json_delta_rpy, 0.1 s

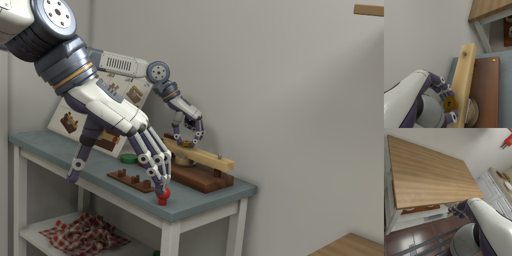R 488 -282 1161, 0 0 -100, 100 0 0, 96, tips 15 -12 123, 21 106 124, 4 106 125, -13 107 122, -28 104 102. L 598 575 982, 0 0 -100, -100 8 0, 23, tips 16 -28 124, 24 -67 125, 5 -67 125, -10 -42 57, -22 -42 51. Base. Camera 562 -963 1409, 3 97 -24, 100 -1 8

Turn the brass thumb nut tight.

{"left": {"rotation": {"roll": -0.2, "pitch": -0.1, "yaw": -8.2}, "grip": 0.09, "ring": {"ring_x": 0.4, "ring_y": -1.4, "ring_z": -1.4}}}
